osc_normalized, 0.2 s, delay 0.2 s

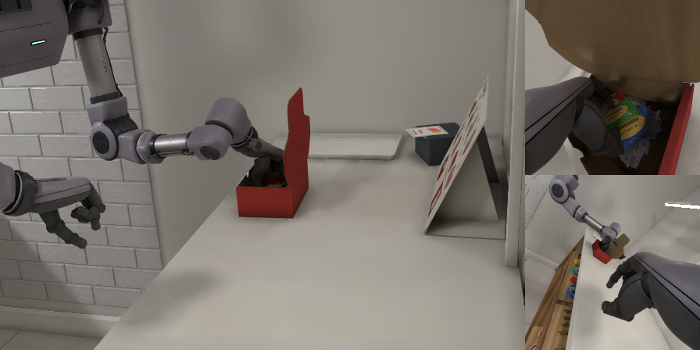R 476 -199 161, 13 37 -92, -2 93 37, 13, tips 15 27 124, 22 66 125, 5 44 74, -11 40 66, -27 38 59. L 443 356 27, 0 0 -100, -23 -97 0, 23, tips 15 -20 109, 23 -72 109, 5 -44 66, -12 -42 59, -27 -39 54. Base. Camera 1304 -819 588, -57 75 -34, 81 58 -8

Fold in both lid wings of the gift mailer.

[0.000, 0.000, 0.000, 0.000, 0.000, 0.000, 0.73, 0.000, 0.000, 0.000, 0.000, 0.000, 0.000, 0.000, 0.000, 0.000, 0.000, 0.000, 0.000, 0.000, 0.000, 0.000, 0.000, 0.000, 0.000, 0.000, 0.000, 0.000, 0.39, 0.000, 0.000, 0.000, 0.000, 0.000, 0.000, 0.000, 0.001, 0.006, 0.001, 0.005, 0.009, 0.001, 0.003, 0.006, 0.000, 0.000, 0.000]
